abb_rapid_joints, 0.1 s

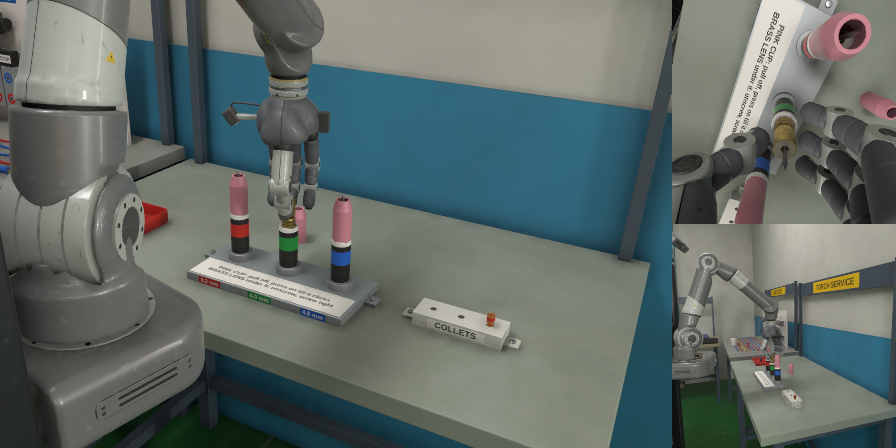R joints -32 13 -20 119 -10 58 -39, 489 112 148, 0 0 -100, 84 54 0, 28, tips 0 -26 176, 30 24 178, 0 25 179, -30 24 178. Torso joints 716. Camera -243 -601 570, 70 58 -41, 65 -76 3
MoveAbsJ [-32.3,12.7,-19.5,118.8,-9.7,57.6,-38.8], vmax, fine, tool0;
g_MoveTo 27.6;
Set_thumb [0.0,-26.3,175.6];
Set_index [30.3,23.9,177.9];
Set_middle [0.0,24.7,178.6];
Set_ring [-30.3,23.8,178.0];
Set_torso [716.0];

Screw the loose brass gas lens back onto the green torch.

MoveAbsJ [-28.4,12.4,-15.4,118.7,-11.0,57.7,-63.0], vmax, fine, tool0;
g_MoveTo 27.2;
Set_thumb [0.0,-26.6,175.5];
Set_index [30.3,23.3,178.2];
Set_middle [0.0,24.3,178.5];
Set_ring [-30.3,23.5,178.1];
